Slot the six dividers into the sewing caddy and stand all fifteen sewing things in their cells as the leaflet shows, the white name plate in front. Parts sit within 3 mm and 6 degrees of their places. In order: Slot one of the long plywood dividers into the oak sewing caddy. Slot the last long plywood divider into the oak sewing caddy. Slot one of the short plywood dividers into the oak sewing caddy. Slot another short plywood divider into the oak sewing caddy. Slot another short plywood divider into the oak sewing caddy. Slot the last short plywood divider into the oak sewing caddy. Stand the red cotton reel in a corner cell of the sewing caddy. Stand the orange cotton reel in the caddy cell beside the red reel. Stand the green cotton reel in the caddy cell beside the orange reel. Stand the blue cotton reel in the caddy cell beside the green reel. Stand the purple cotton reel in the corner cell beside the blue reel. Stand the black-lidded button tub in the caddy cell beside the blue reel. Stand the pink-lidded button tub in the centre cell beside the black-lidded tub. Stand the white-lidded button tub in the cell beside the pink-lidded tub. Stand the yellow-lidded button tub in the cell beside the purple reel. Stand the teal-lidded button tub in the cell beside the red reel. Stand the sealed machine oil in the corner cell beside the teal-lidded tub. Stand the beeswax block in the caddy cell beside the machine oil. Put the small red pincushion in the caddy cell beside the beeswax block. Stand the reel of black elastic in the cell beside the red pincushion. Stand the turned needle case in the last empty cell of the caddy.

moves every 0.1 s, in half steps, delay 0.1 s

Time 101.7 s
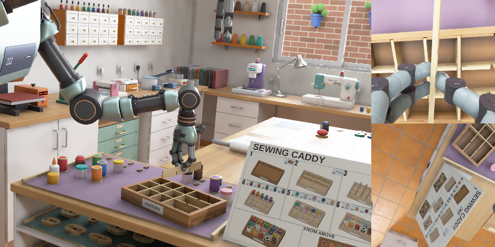C512 R526505538500600500498500600126t500425646i512574647m488574647e456470507 L510614608498600509571508430000t500509644i512492646m488492646e432566597

L532512409501490498500
L524520434
L512534462
L503542482
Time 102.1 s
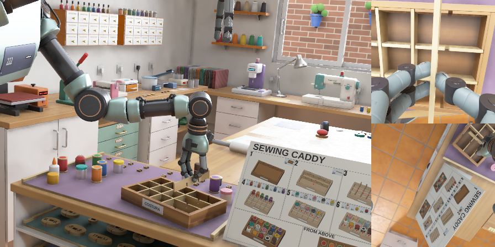C512 R526505538500600500498500600126t500425646i512574647m488574647e456470507 L516617592498599510575508435000t500509644i512492646m488492646e437563588

L497538495
L496526499
L498512499
hold
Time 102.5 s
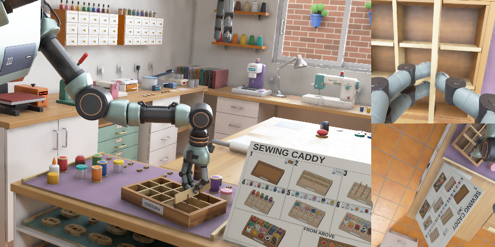C512 R526505538500600500498500600126t500425646i512574647m488574647e456470507 L517625590498599510575508435000t500509644i512492646m488492646e438562587

hold
hold
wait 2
L498498501
hold
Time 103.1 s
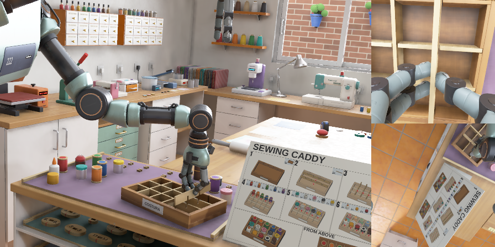C512 R526505538500600500498500600126t500425646i512574647m488574647e456470507 L517625590499600510575508435000t500509644i512492646m488492646e438562587

hold
L496498499
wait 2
L498500499502498501500
L498504499
L499508498503500503500
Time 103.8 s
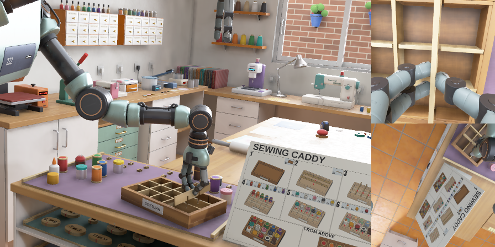C512 R526505538500600500498500600126t500425646i512574647m488574647e456470507 L517626591498599510576508435000t500509644i512492646m488492646e438562587

L499508498503500503500
L501504496
L501500496
L501500496500498500500
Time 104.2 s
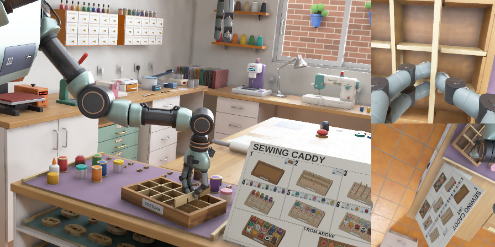C512 R526505538500600500498500600126t500425646i512574647m488574647e456470507 L517628590497599512576510436000t500509644i512492646m488492646e439561587

L499502496
L497504497498500501500
L495504497495502503500
L496502499495502503500
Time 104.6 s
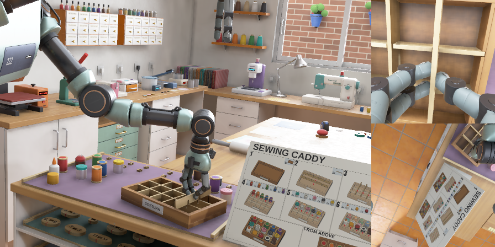C512 R526505538500600500498500600126t500425646i512574647m488574647e456470507 L517629590496599511576511436000t500509644i512493646m488492646e440560587

L496500499497500503500
hold
L494498500498498501500
L494500500498498501500
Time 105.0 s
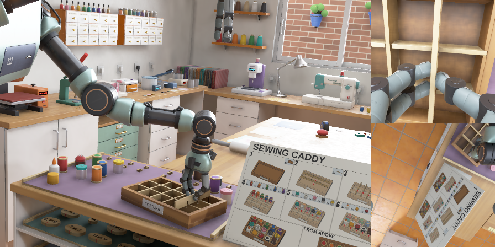C512 R526505538500600500498500600126t500425646i512574647m488574647e456470507 L517629590494599509576511435000t500509644i512492646m488492646e442559588

L493500502
hold
L494500500499500502500
L498502499
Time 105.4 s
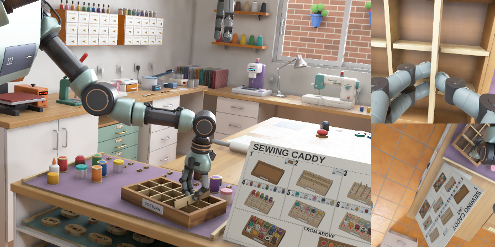C512 R526505538500600500498500600126t500425646i512574647m488574647e456470507 L517630590493599508576510436000t500509644i512493646m488492646e442559588

L500504500500502500500
hold
hold
hold
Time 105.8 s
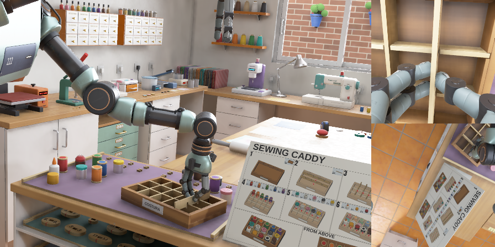C512 R526505538500600500498500600126t500425646i512574647m488574647e456470507 L517631590493599508575511435000t500509644i512492646m488492646e443558589

hold
hold
L498500499
L498506499
L498508499
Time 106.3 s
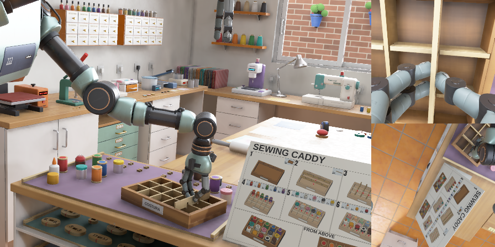C512 R526505538500600500498500600126t500425646i512574647m488574647e456470507 L517631590493599508575511435000t500509644i512492646m488492646e443558589

L498510499
L498508499
L496508499
L498510501
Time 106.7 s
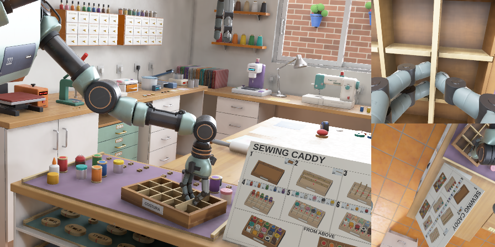C512 R526505538500600500498500600126t500425646i512574647m488574647e456470507 L517633590493599508575511435000t500509644i512492646m488492646e444557589

L496510501t500485493i500513494m500514494
L498506501t500493497i500506498m500506498
L498500499t500501500i500499500m500499500
Lt500502500i500498500m500498500
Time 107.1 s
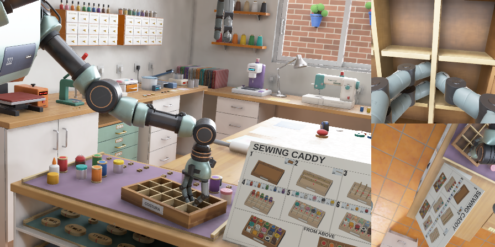C512 R526505538500600500498500600126t500425646i512574647m488574647e456470507 L518635590493599508575511435000t500509645i512492646m488492646e444556589

L496498499t500503500i500497500m500497500
Lt500504500i500496500m500496500
Lt500506500i500494500m500494500
hold
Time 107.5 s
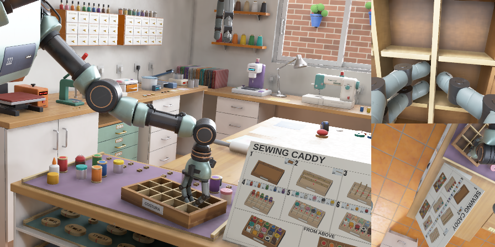C512 R526505538500600500498500600126t500425646i512574647m488574647e456470507 L518636590493599508575511435010t500514645i512487646m488487646e444556589

hold
Li500498500m500498500
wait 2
L498488499
L496480499
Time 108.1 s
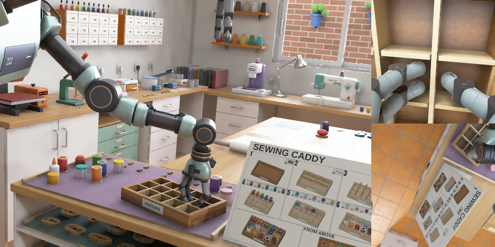C512 R526505538500600500498500600126t500425646i512574647m488574647e456470507 L517636590493599508575511435016t500517645i512484646m488484646e444556589

L496472499
L494472500
L490474506
L485480510
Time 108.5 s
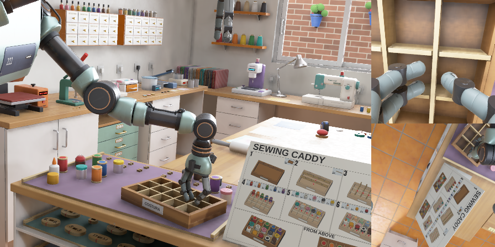C512 R526505538500600500498500600126t500425646i512574647m488574647e456470507 L517631590493599508575510435017t500517645i512484646m488484646e442559589

L478484519
L472486526498500499500
L465488532496500499500
L460488535497500497500
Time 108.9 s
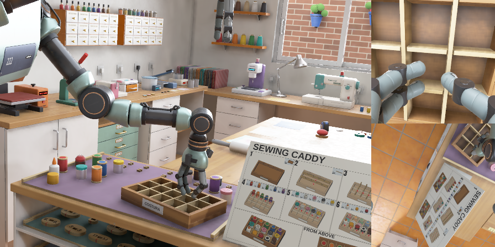C512 R526505538500600500498500600126t500425646i512574647m488574647e456470507 L514628594493599507575510435017t500517645i512484646m488484646e438562591

L454490542497500495500
L451492545495500495500
L445494552493500496500
L442494555493500496500
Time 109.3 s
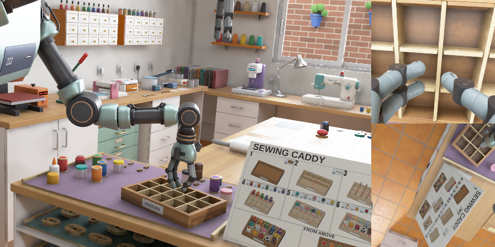C512 R526505538500600500498500600126t500425646i512574647m488574647e456470507 L504626604497600504576505435017t500517645i512484646m488484646e424571600

L444494554495500495500
L450494549
L462496535499500498500
L474496522498500499500
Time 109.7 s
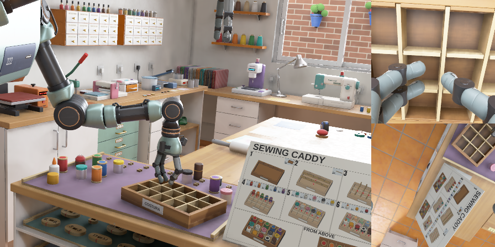C512 R526505538500600500498500600126t500425646i512574647m488574647e456470507 L495625613500600501576501435017t500517645i512484646m488484646e415574608

L485498510
hold
hold
hold
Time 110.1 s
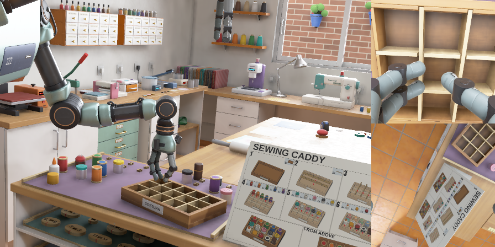C512 R526505538500600500498500600126t500425646i512574647m488574647e456470507 L491625617500600500576500435017t500517645i512484646m488484646e411575612

hold
hold
B500499505
B501494518
B502488537
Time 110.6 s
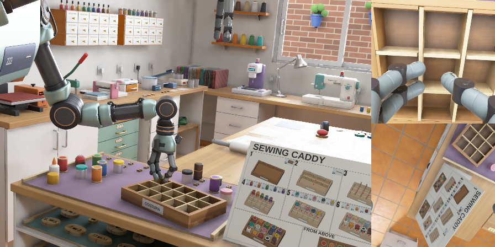C512 R526505539500600500497500600126t500425646i512574647m488574647e456470507 L491625617500600500576500435017t500517645i512484646m488484646e411575612

B504482553
B504479562
B504479563
B504481557
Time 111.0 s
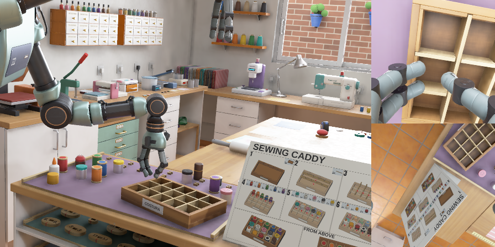C512 R525505555500600500482500598126t500425646i512574647m488574647e462470514 L479625627500600500585500447017t500517645i512484646m488484646e399575610

B503486543
B501493522
B502498513
B506499521
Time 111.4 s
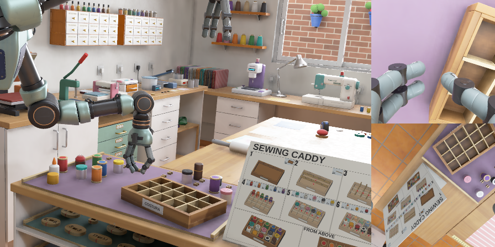C512 R523505566500600500472500596126t500425646i512574647m488574647e464470518 L470625633500600500590500456017t500517645i512484646m488484646e394575608

B511498539
B515496554
B518496563
B518496564
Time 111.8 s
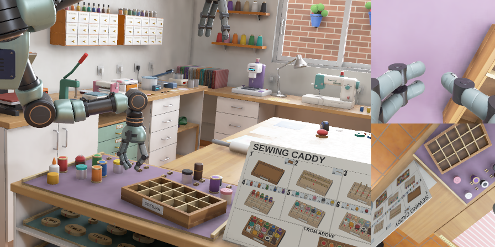C512 R521505584500600500461500592126t500425646i512574647m488574647e470471532 L460625644500600500595500468017t500517645i512484646m488484646e387575611

B515496554
B511497540
B506498522
hold
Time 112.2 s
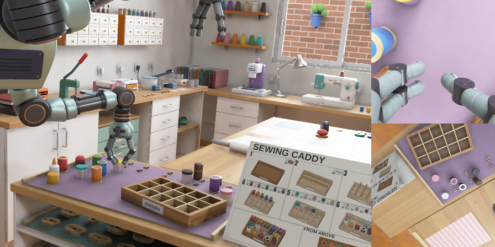C512 R518505605500600499449500586126t500425646i512574647m488574647e473470542 L449626655500600500598500480017t500517645i512484646m488484646e382575612

hold
hold
hold
hold
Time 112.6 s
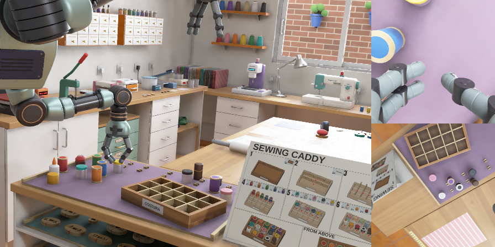C512 R517505605500600500448500585126t500425646i512574647m488574647e473470543 L447625655500600500598500482017t500517645i512484646m488484646e381575612

hold
hold
hold
L486488498t500503500i500497500m500497500
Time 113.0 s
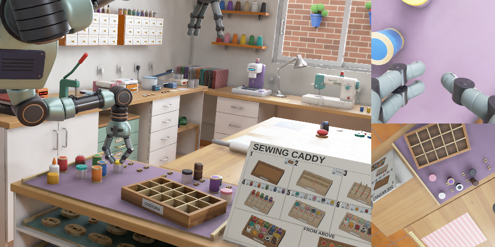C512 R517505606500600500448500585126t500425646i512574647m488574647e473470543 L448626656500600500598500482017t500517645i512484646m488484646e381575612

L472480505t500511500i500489500m500489500
L447480511500504500500t500517500i500483500m500483500
L427484518500506500500
L416490521500510500500t500508500
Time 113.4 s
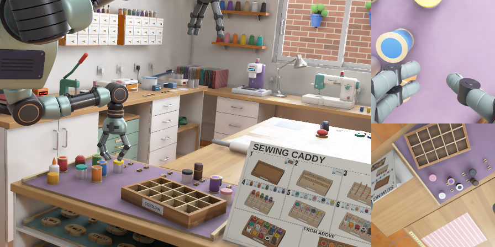C512 R517505605500600500448500585126t500425646i512574647m488574647e473470543 L441623657500600500598500480040t500529645i512472647m488472647e371574616

L416494521500512500500
L419496518500512500500i500499500m500499500
L423498517500512500500
L428498516500510500500
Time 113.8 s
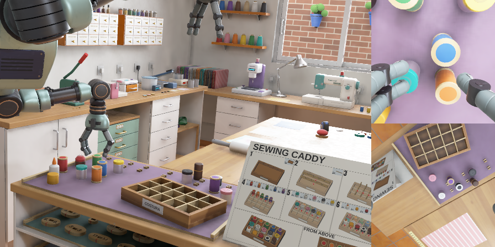C512 R517505606500600500448500585126t500425646i512574647m488574647e473470543 L426622661500600500596500473050t500534645i512467646m488467646e356570622

L432498515500510500500
R498500493 L434498516500510500500
L434500516500510500500
L438502515500508500500
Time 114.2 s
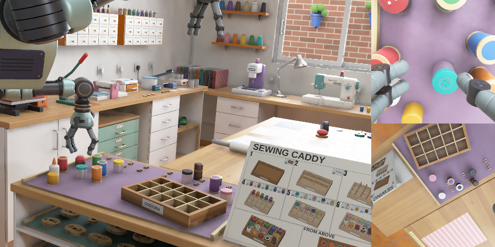C512 R517505606500600500448500585126t500425646i512574647m488574647e473471543 L410622666500600501594500465050t500534645i512467646m488467646e336557631

L441504513500508500500
L450504510
L457506507
L467510506
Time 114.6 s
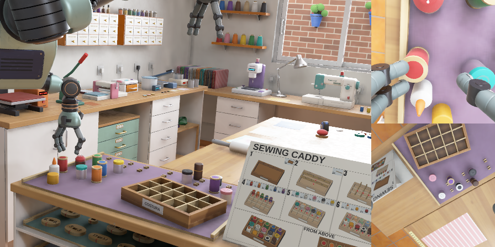C512 R517505606500600500448500585126t500425646i512574647m488574647e473471543 L399623669500600501592500461050t500534645i512467646m488467646e327545636

L479512503
L488508499
hold
L499498498
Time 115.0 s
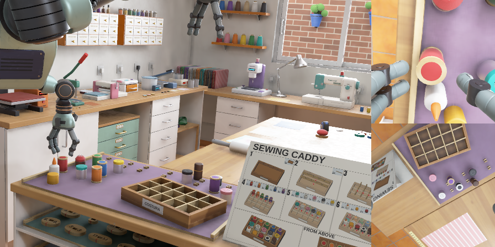C512 R517505606500600500448500585126t500425646i512574647m488574647e473471543 L395626669500600500592500461050t500534645i512467646m488467646e326543636

hold
L499498498
L499510498
L501522498499500502500t500497500i500504500m500504500
L501526498i500502500m500502500
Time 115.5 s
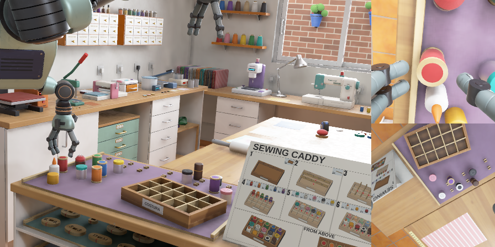C512 R517505605500600500448500585126t500425646i512574647m488574647e473471543 L395628670500600500592500461050t500534645i512467646m488467646e327546635

L501524496i500503500m500503500
L499518498t500496500i500505500m500505500
L501512498t500496500
L499504498t500496500i500505500m500505500
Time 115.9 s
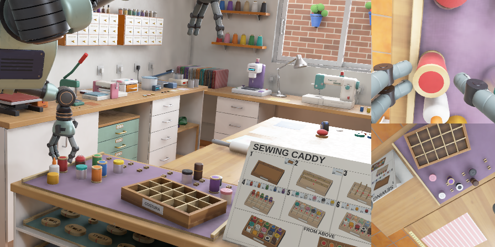C512 R517505605500600500448500585126t500425646i512574647m488574647e473471543 L395633670499600500592501461040t500529645i512472646m488472646e329551632

Lt500496500i500505500m500505500
Lt500496500i500505500m500505500
Lt500496500i500505500m500505500
Lt500501500i500501500m500505500
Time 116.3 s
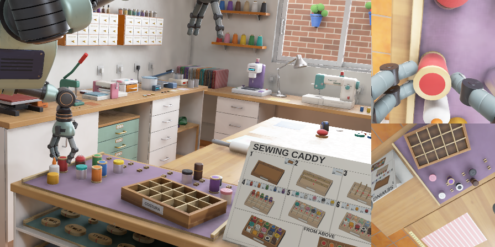C512 R517505606500600500448500585126t500425646i512574647m488574647e473471543 L395633669499600500592501461033t500526645i512476647m488476647e329552631

Lt500496499i500503499m500503499
Lt500491497i500506498m500506498
Lt500485496i500509497m500508497
L501498498t500487496
Lt500487496i500510497m500509497
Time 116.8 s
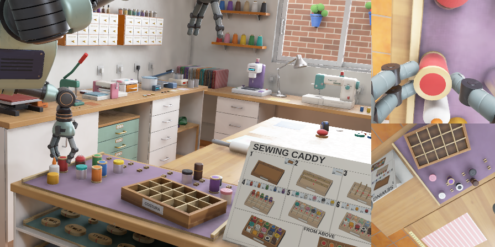C512 R517505606500600500448500585126t500425646i512574647m488574647e473471543 L395633669499600500592501461030t500525645i512477646m488478646e329552631

Lm500510497
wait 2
L499486496
L501472496
L503456497
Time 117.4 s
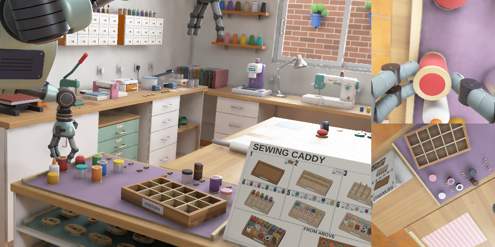C512 R517505606500600500448500585126t500425646i512574647m488574647e473471543 L395632669499600500592501461030t500524645i512477646m488478646e329551632

L509444496
L529438493
L551438489
L563452488
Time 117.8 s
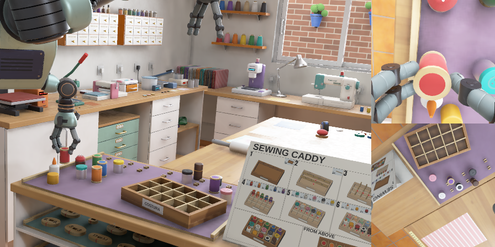C512 R517505606500600500448500585126t500425646i512574647m488574647e473471543 L399621669499600500592501461030t500524645i512477646m488478646e329546637

L568466487
L564480486
L562488485
L564492486
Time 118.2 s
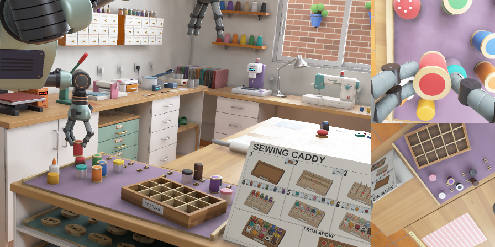C512 R517505605500600500448500585126t500425646i512574647m488574647e473471543 L411615667499600500592501461030t500524645i512477646m488478646e339556633

L566494486
L571496483
L573498482
L578498477500498500500
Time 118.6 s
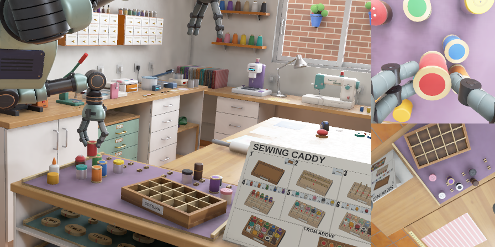C512 R517505606500600500448500585126t500425646i512574647m488574647e473471543 L427614664499600500592500461030t500524645i512477646m488478646e361569625

L581498474
L587498469
L588496463
L590496458502498499500
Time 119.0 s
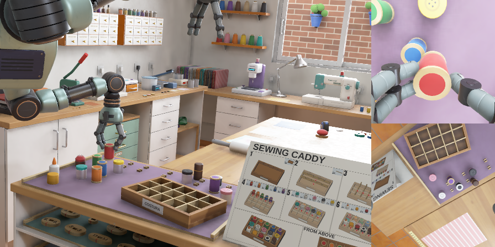C512 R517505606500600500448500585126t500425646i512574647m488574647e473471543 L444615659499600499593501462030t500524645i512477646m488478646e381573617

L596496451
L597498445
L599498439500498500500
L595498436
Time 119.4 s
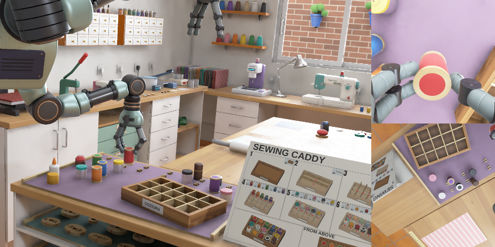C512 R517505606500600500448500585126t500425646i512574647m488574647e473471543 L464615650499600500593500463030t500524645i512477646m488478646e400571606

L594498434
L587502436
L577506444
L557510457
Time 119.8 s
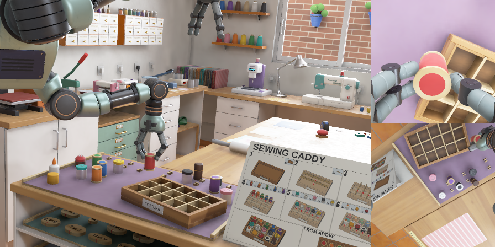C512 R517505605500600500448500585126t500425646i512574647m488574647e473470543 L481615638499600500593501464030t500524645i512477646m488478646e412566600

L539514469
L519518484
L505518495
L499512498
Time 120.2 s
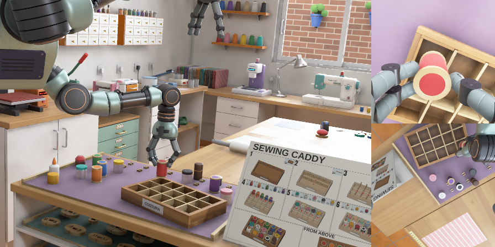C512 R517505605500600500448500585126t500425646i512574647m488574647e473470543 L491619632499600500593501464030t500524645i512477646m488478646e419562597

hold
hold
hold
L498512499
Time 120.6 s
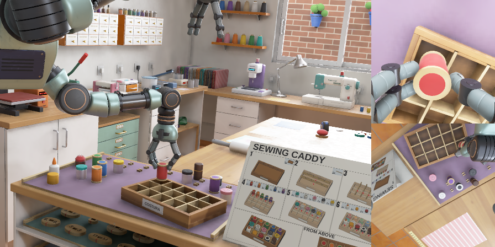C512 R517505605500600500448500585126t500425646i512574647m488574647e473470543 L491620632499600500593500464030t500524645i512477646m488478646e419562597

L496528499500498500500
L496534499
L496530499
L496522499500500500500
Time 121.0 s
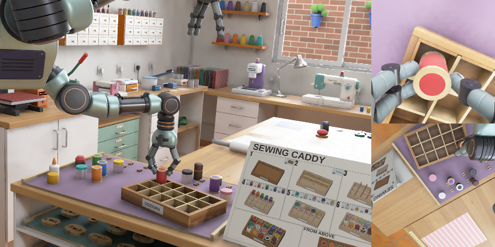C512 R517505605500600500448500585126t500425646i512574647m488574647e473470543 L490626632499600500594501465030t500524645i512477646m488478646e419562597

L496516499t500491497i500507498m500507498
Lt500497499i500502499m500503499
L499500498t500501500i500499500m500499500
Lt500502500i500498500m500498500
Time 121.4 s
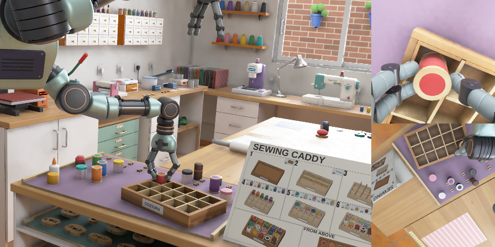C512 R517505605500600500448500585126t500425646i512574647m488574647e473470543 L490629632499600499594501465032t500526645i512476646m488476646e419562598

Lt500503500i500497500m500497500
hold
hold
Li500498500m500498500
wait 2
L498486499m500499500
L498472499
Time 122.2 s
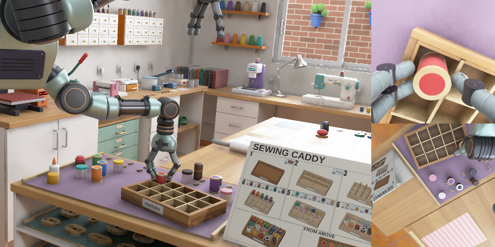C512 R517505605500600500448500585126t500425646i512574647m488574647e473470543 L490629632499600499594501465039t500528645i512473646m488473646e419562598

L494464500
L487466503
L473472507t500501500
L459478514
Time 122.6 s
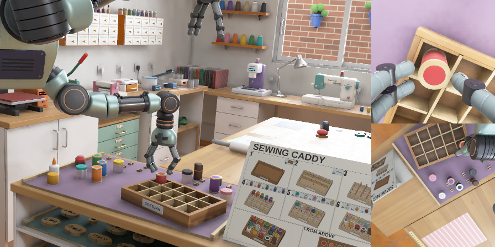C512 R517505605500600500448500585126t500425646i512574647m488574647e473470543 L489622633499600500594500465039t500528645i512473646m488472646e416564597

L442486522
L428488529
L417490534
L407492538500500500500
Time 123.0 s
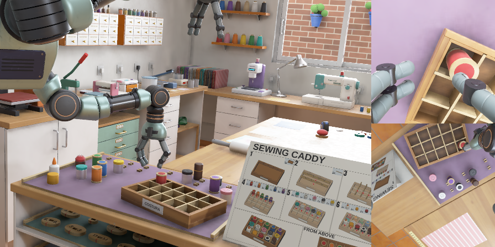C512 R517505605500600500448500585126t500425646i512574647m488574647e473470543 L477620638499600500594500465040t500529645i512473646m488472646e406570599

L401494540
L398494541500500500500
L412494537
L430496529500500500500
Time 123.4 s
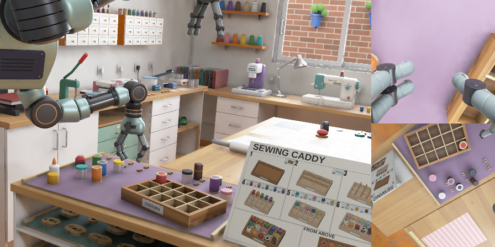C512 R517505605500600500448500585126t500425646i512574647m488574647e473471543 L459619645500600500594500465040t500529645i512473646m488472646e392575604

L452496518
L469496508
L485496502
hold
